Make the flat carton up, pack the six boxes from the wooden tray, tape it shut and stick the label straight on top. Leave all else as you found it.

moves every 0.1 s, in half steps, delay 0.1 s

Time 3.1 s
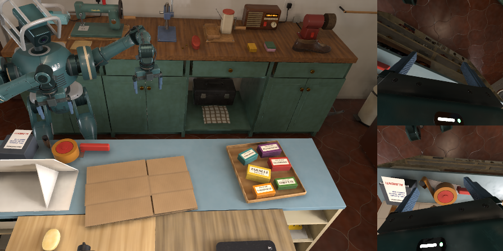C544 R367725492500600500593500536110e299701482 L463721538499600500593501536110e446683609

hold
R500498500 L500496500
R500490500e500488500 L500488500e500488500
R500476500e500476500 L500478500e500478500
R500466500e500466500 L500468500e500466500
R500458500e500460500 L500458500e500460500
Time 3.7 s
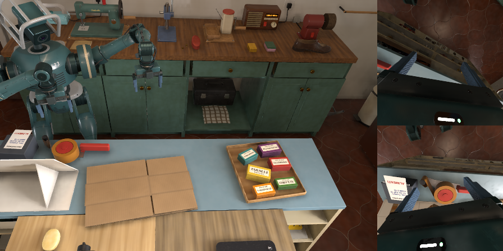C544 R367722492500600500593500536110e299698482 L463718538499600500593501536110e445681609

R500448500e501452502 L500448500e499452498
R500446500e501450502 L500446500e499450498
R500452500e500454500 L500452500e499452498
R500454500e500454500 L500454500e500454500
R500456500e500454500 L500456500e500456500
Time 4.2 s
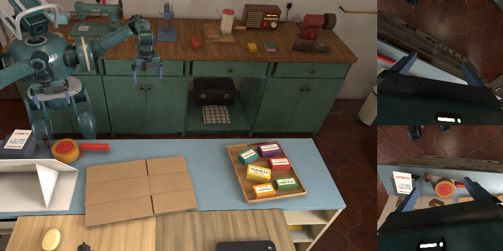C544 R367708492500600500593500536110e299684482 L463704538499600500593501536110e445667608

R500454500e500454500 L500454500e500456500
R500456500e500456500 L500456500e500456500
R500458500e500458500 L500458500e500456500
R500458500e500458500 L500458500e500458500
R500458500e500458500 L500456500e500458500
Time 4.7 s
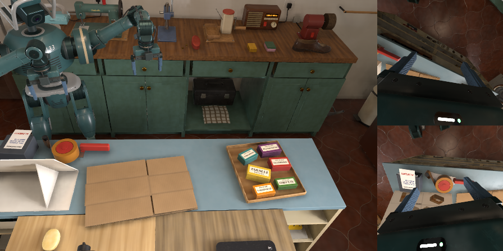C544 R367697492500600500593500536110e299675482 L463693538499600500593501536110e445657608

R500456500e500456500 L500456500e500456500
R500458500e500458500 L500458500e500456500
R500460500e500460500 L500460500e500458500
R500460500e500460500 L500460500e500460500
R500460500e500460500 L500460500e500460500
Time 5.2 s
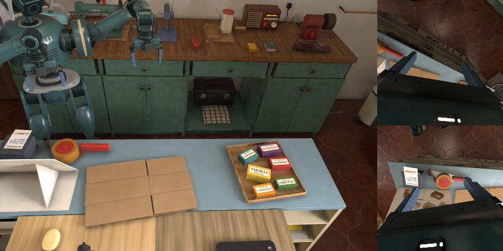C544 R367686492500600500593500536110e299664482 L463682538499600500593501536110e445646608

R500460500e500460500 L500462500e500460500
R500462500e500460500 L500462500e500460500
R500466500e499462498 L500464500e503462501
R500474500e498468497 L500474500e504468502
R500486500 L500486500
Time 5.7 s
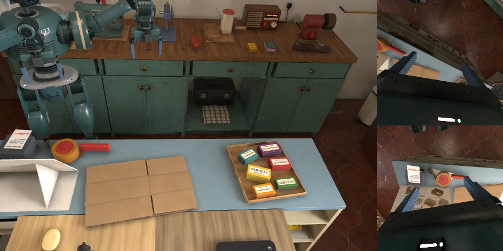C544 R367676492500600500593500536110e299651482 L463672538499600500593501535110e445634609

hold
hold
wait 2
L500500500
hold
B500502499
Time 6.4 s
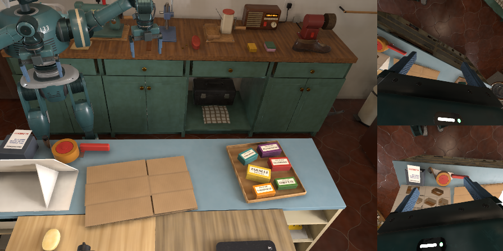C544 R367675492500600500593500536110e299651482 L463671538499600500593501536110e445633609

B501504499
B501507498
B502509498
B502512497
B502514496
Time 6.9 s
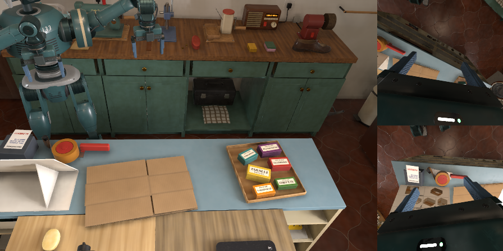C544 R370675492500600500593500536110e301651483 L466671538499600500594501535110e448633609

B502516496
B503518495
B503520495
B504522494
B504524494
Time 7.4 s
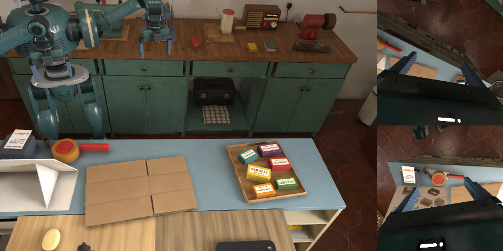C544 R377675493500600500594500534110e308651485 L474671537499600500594501533110e457633608

B504526493
B504528492
B505530492
B506531492
B506533492
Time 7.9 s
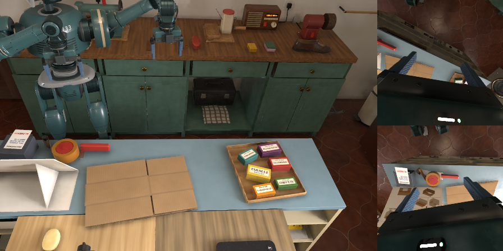C544 R391675495500600500595500531110e322651489 L489671536499600500595501531110e475633607

B506534491
B505536490
B506537490
B506538490
B507538490
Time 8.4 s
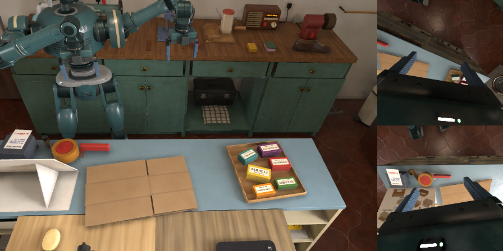C544 R406675496500600500596500528110e337651492 L506671533499600500596501527110e495633605

B507539489
B507540489
B506541489
B507542489
B507542489
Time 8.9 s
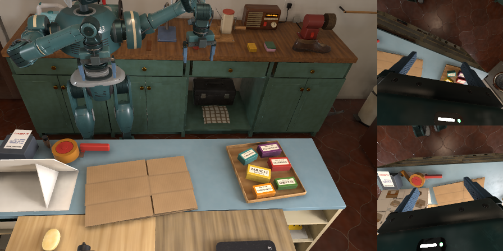C544 R424675497500600500597500524110e355651496 L525671530499600500597501523110e516633603

B507542489
B507542489
B507542489
B507541489
B507541489
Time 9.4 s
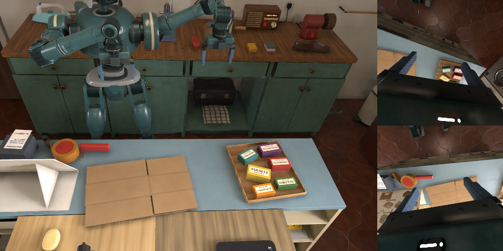C544 R442675497500600500598500520110e373651499 L544671526499600500598501519110e539633599

B507541489
B507541489
B506539490
B506538490
B506538490
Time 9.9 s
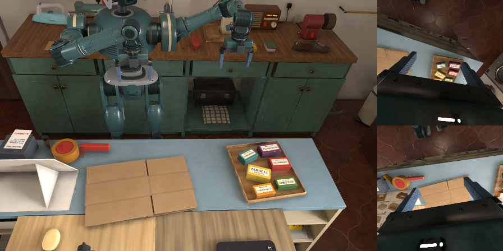C544 R458675496500600500599500517110e387651500 L561671522499600500599501516110e556633595

B506537490
B506535491
B506534491
B506533491
B505531491
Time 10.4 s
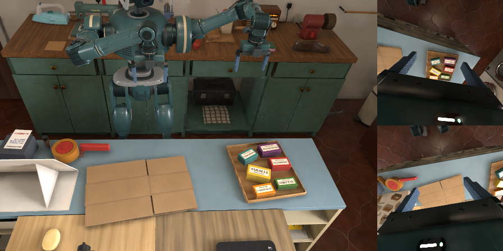C544 R475675495500600500599500513110e406651502 L579671516499600500599501512110e579633590

B505529492
B504528493
B504526493
B504524494
B504522494
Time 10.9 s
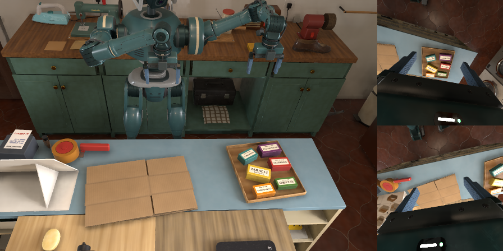C544 R486675494500600500599500510110e416651502 L590671513499600500600501510110e591633586

B503520495
B503518495
B503515496
B502513496
B501511497
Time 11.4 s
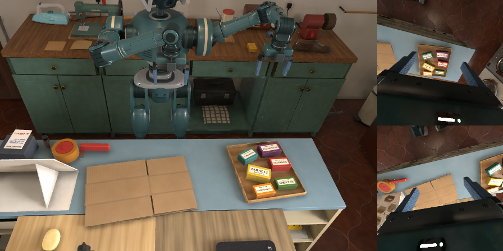C544 R494675493500600500600500509110e424651502 L598671510499600500600501508110e601633583

B501509498
B501507499
hold
B501502499
hold
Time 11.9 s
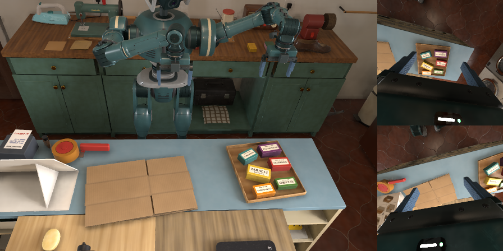C544 R497675492500600500600500508110e428651503 L602671509499600500600501507110e605633582

hold
hold
hold
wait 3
R503500501501502497500
R507502503504504495500
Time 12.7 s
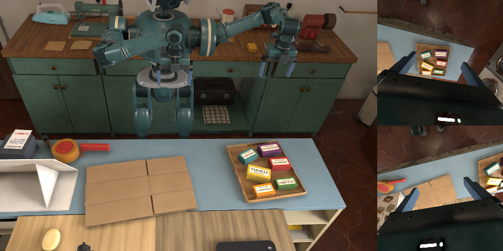C544 R497675492500600500600500508110e428651502 L601671509499600500600501507110e605633582

R513504506506508491500e497502499
R519504507507512488500e493500500
R525504509509516484500e490502499
R531504511513520480500e487502499
R537502512518526476500e489506498
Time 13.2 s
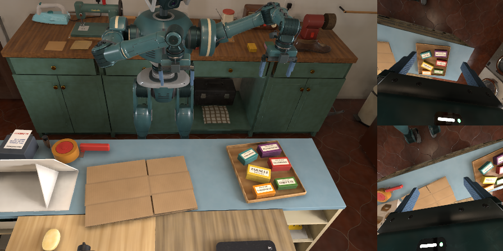C544 R501676494509599505600491499110e427651502 L601671509499600500600501507110e605633582

R540498514523530473500e486510497
R547494517526534471500e482510498
R550488517531538467500e477508498
R552482516538542467500e477510498
R552474513544546466500e479512497
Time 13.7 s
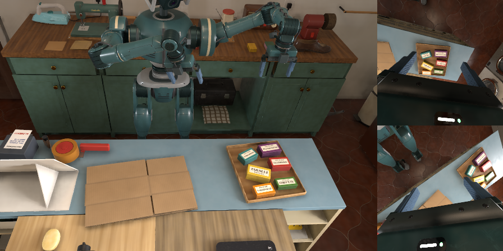C544 R512675498536591519590471467110e423653502 L601671509499600500600501507110e605633582

R554464510550548467500e476512499
R553454503556552465500e477512498
R550444493566554466500e476514499
R544436480573556466500e471518500
R536430467579556464500e471516500
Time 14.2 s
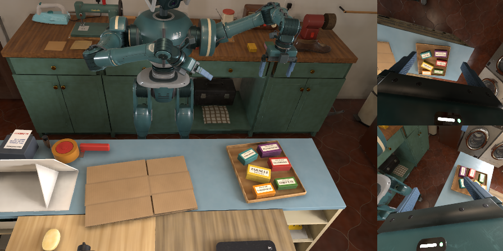C544 R526665500572562532555478419110e417656501 L601671509499600500600501507110e605633582

R526426452585556465500e469516501
R516426434592556465500e468518502
R505428417598556464500e472516502
R490436401602554461500e471520503
R473446386604552458500e467518505
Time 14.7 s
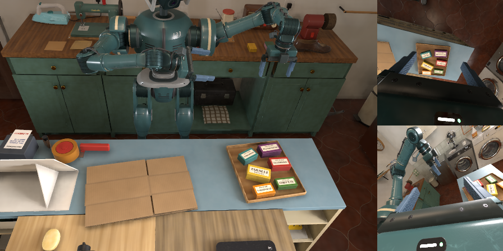C544 R532646485598513518510543410110e410660501 L601671509499600500600501507110e605633582

R454460372606552454500
R438480363608550453500
R422498360606550449500
R406516358602552447500
R392534358595554444500e476512507
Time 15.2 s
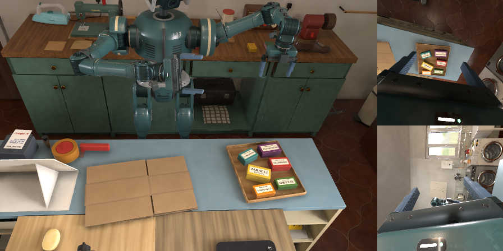C544 R519637452592480466514597482110e402664503 L601671509499600500600501507110e605633582

R373542356585560444500e480510506
R352540353571568448500e488506503
R331534353559578459500e498496501
R314534364552582470500e509492499
R308538387550580481500e515488497
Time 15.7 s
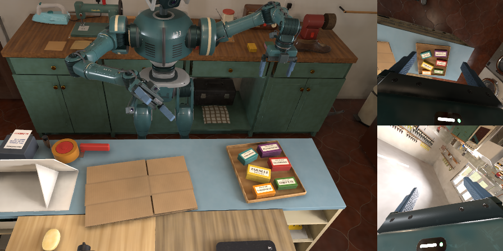C544 R480648410540495408566571524110e398665504 L601671509499600500600501507110e605634582

R315546421553574486500e522484493
R335558454557564488500e521484496
R357572484559554487500
R380574507559546487500
R405570527559536485500
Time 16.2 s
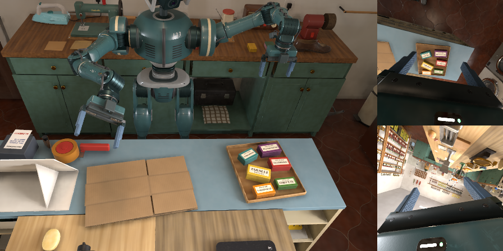C544 R440662395489537408583554512110e402663503 L601671509499600500600501507110e605633582

R427566539557528484500
R447562547553522482500
R465554549548516482500
R475544550544512483500
R485536546539508483500
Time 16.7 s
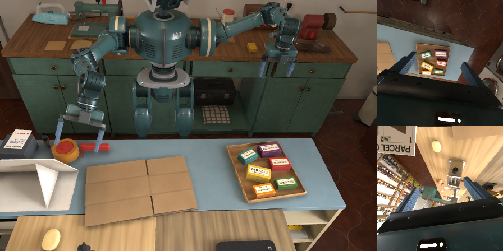C544 R421680406479581444593533513110e406660502 L601671509499600500600501507110e605633582

R492528542533504485500
R497520535526502488500
R498514530521502491500
R499510520514502493500
R501506512508500494500
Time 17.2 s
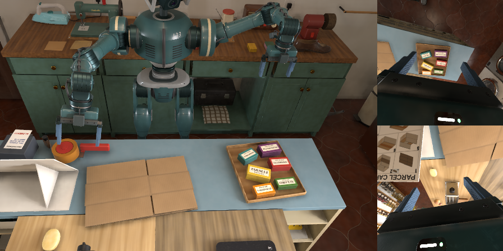C544 R419686415488594467597519517110e408659502 L601671509499600500600501507110e605633582

R501502504503500498500
hold
R500500500
hold
hold
L502502499
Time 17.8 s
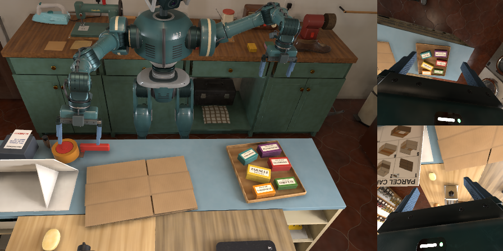C544 R419687416489595470597517517110e408659502 L601671509499600500600501507110e605633582

L507504500498498501500
L513510501495494503500
L520518501493492507500
L526526500491490508500
L532532498489488509500e517536518
